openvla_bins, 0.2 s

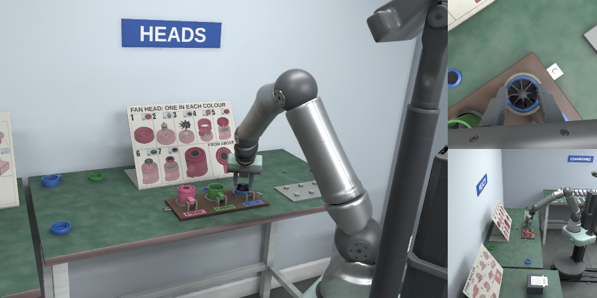R 66 116 1500, -2 70 71, 100 7 -4, 39. Base. Camera 644, 6 -94 -32

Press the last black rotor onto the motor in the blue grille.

128 133 130 128 128 128 69 128 128 128
